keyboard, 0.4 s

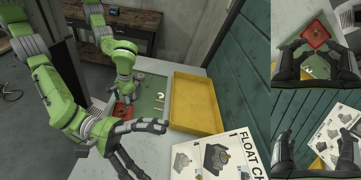R 56 298 86, 89 -11 -44, -18 80 -57, 126, tips 18 -74 147, 18 74 147, -18 74 147, -18 -74 147. L -19 487 388, 0 100 -1, -63 1 78, 45, tips 19 30 146, 18 -31 147, -18 -10 142, -18 9 142. Base. Camera 591, 5 72 69, 100 -7 0

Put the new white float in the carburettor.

L> d15 w8 e3 x2 thumb -1 1 0 index 0 2 -1 middle 0 -17 4 ring 0 17 4
